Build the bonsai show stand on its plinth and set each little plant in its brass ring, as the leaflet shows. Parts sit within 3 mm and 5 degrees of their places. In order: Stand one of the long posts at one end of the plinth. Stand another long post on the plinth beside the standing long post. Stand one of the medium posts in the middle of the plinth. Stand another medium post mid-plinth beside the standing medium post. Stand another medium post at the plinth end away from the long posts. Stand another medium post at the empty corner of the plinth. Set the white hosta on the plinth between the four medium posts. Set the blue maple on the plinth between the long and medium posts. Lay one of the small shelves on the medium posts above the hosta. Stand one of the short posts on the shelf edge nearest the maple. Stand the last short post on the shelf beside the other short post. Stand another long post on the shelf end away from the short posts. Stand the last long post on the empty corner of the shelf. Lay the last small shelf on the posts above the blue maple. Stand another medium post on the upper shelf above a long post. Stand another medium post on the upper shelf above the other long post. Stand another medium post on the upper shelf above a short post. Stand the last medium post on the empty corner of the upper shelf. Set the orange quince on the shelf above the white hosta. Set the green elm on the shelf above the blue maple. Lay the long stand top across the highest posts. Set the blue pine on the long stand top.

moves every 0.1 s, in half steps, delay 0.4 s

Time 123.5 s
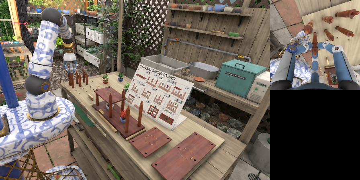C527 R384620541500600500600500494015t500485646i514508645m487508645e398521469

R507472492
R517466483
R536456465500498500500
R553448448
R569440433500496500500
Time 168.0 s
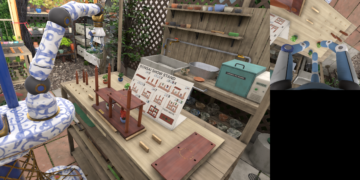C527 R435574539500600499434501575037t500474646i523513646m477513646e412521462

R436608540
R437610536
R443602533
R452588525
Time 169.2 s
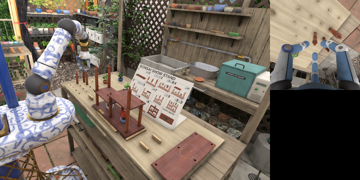C527 R406621560500600500434500575037t500474646i523513646m477513646e410533483

R501510498i499500500
R501522498t500504498i494497498m505497498
R502532501t500502500i499500500m501500500
R500536500500498500500t500506501i495497501m505497501
R500536500t500509501i492496501m508496501
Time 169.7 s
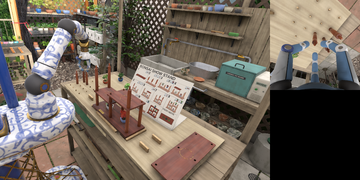C527 R406622560500600500434500575037t500474646i523513646m477513646e410533484

R501532498t500508500i493496500m507496500
R500522500t500506498i493496497m507496497
R500510500t500501500i498499500m501499500
R500504500t500503499i496497498m504498498
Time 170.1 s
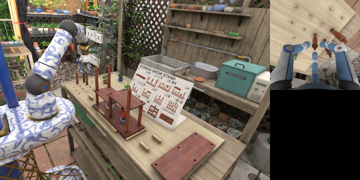C527 R406629561500600499434500575026t500480647i518510647m482511647e411535486

Rt500510496i488493494m512493494
Rt500516492i481489488m519489488
Rt500516491i480489487m520489487
R500498500i481489488m519489488
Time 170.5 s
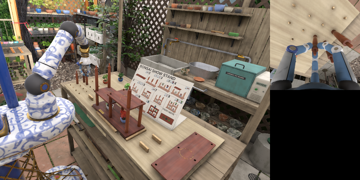C527 R406632561500600500434500575017t500484646i514508646m486508646e411536487

R500488500t500515492
R501476498
R510462495
R521448491
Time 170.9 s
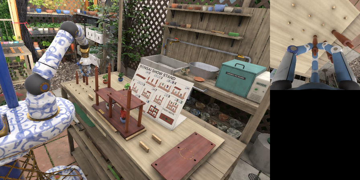C527 R406632561500600500434500575013t500486645i512508645m487508645e411536487

R540426484
R556408477
R566396473
R569390472
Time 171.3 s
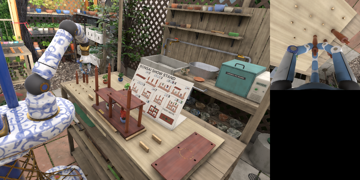C527 R408625560500600500434500575013t500486645i512508645m487507645e411534484

R573392468
R577398460
R584408449
R589422437
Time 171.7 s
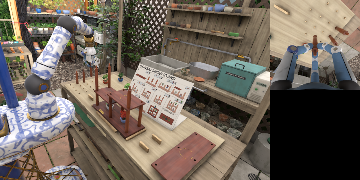C527 R419607555500600500434500575013t500486645i512508645m487507645e413529477

R591438425
R593454417
R594472410
R594486404
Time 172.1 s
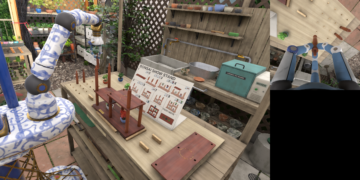C527 R438585545500600501433499575013t500486645i512508645m487507645e415524466

R591494401i482487488m520490488
R590496398498502499500
R589500400
R589500400
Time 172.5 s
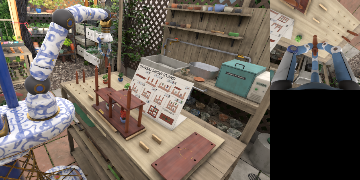C527 R457578526500600501433499574013t500486645i512508645m487507645e417520456

R589500400497500500500
R589500397
R588500399e536512470
R586498397
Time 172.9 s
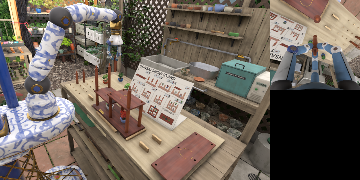C527 R476577506500600501434499575013t500486645i512507645m487508645e419519448

R582496393
R576494391
R570490386
R562488382
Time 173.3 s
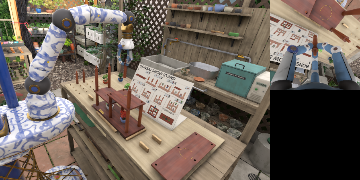C527 R495577484500600500434499575013t500486645i512507645m487508645e426521442

R555486378
R547484382
R536486397
R527488417497500500500
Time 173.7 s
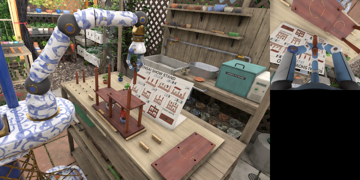C527 R510576461500600501434499575013t500486645i512507645m487508645e434525435

R516500451
R509512481
R503516500
R500510503
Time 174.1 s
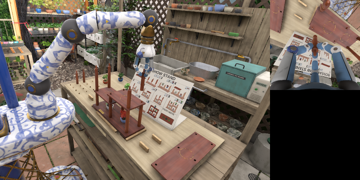C527 R518573439500600501434499575013t500486645i512507645m487508645e440529428

R500506503
hold
hold
hold
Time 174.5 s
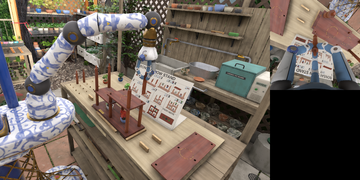C527 R519575437500600500434500575013t500486645i512507645m487508645e441530428

R497508495
R495518488
R495528485
R496536489
R498536499
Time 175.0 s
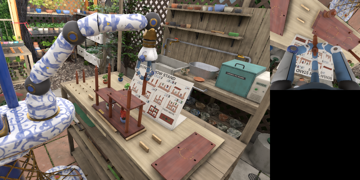C527 R519576437500600500434500575013t500486645i512507645m487508645e440529427

R500530506
R502522507501500498500
R502516504
R500512500
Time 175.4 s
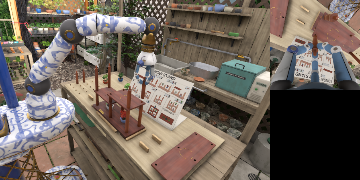C527 R519582434500600500434500575013t500486645i512507645m487508645e438528426

R498508499
R500504500
hold
hold
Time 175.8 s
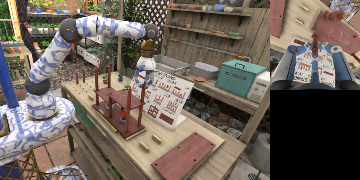C527 R519587435500600500434500575013t500486645i512507645m487508645e438528426

R500502500t500508496i491493495m510495495
R500500500t500501500i499500500m501500500
R500498500t500499500i501500500m499500500
Rt500499500i501501500m499501500
Rt500498499i501501499m499501499
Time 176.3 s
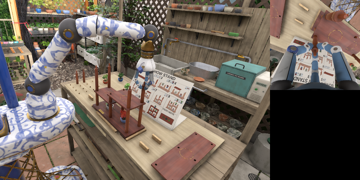C527 R519587435500600500434500575013t500486645i512507645m487508645e438528426

Rt500498500i502501500m498501500
Rt500491500i508505500m492505500
Ri508504501m492504501
Rt500493501m494503501
hold
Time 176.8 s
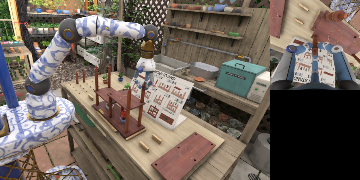C527 R519587435500600500434500575019t500483646i514509645m485509645e438528426

hold
R500492500
R500480500
R496454505
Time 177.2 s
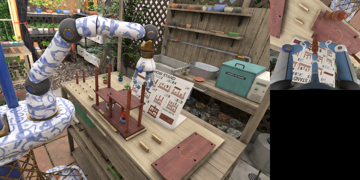C527 R519587435500600500434500575035t500475646i522513646m478513646e438528426

R487432512
R463426534
R436434561502498501500
R417454581
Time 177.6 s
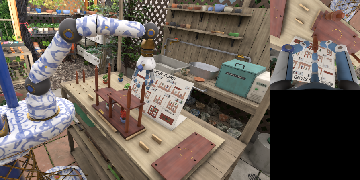C527 R518582435500600500434500575036t500474647i522513646m477513646e438528426

R409474587499496502500
R404488589
R405494592502498501500
R403498594502498501500
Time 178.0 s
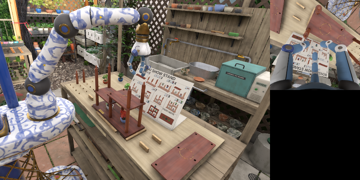C527 R507569447501600501433500574036t500474647i522513646m477513646e428521430

R403500594502496501500
R405500592
R405500592502498501500
R405500592502498501500
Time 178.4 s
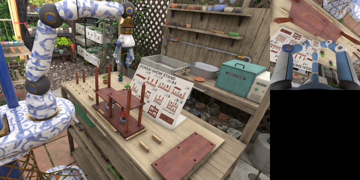C527 R487568465501600500432500573036t500474647i522513646m477513646e412515435

R405498592502498501500
R405498592502496501500
R405500592
R403500594
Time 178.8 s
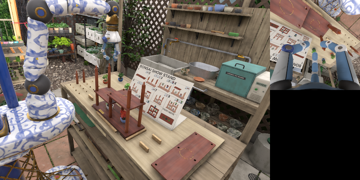C527 R466568485501600500430501572036t500474647i522513646m477513646e400512437

R403500594502498501500
R405500592502496501500
R406500593
R406506593
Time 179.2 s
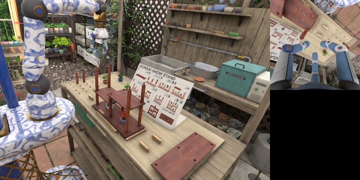C527 R446568504501600500429501571036t500474647i522513646m477513646e397512439

R406514593502498501500e540516548
R409530590502496501500
R411544587
R417562581503496503500
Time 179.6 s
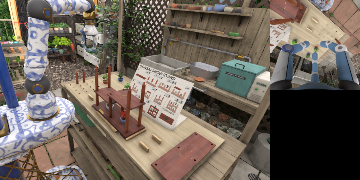C527 R426568523501600499428501569036t500474647i522513646m477513646e401513446

R422578575
R432592566
R441604560502498501500
R449610553
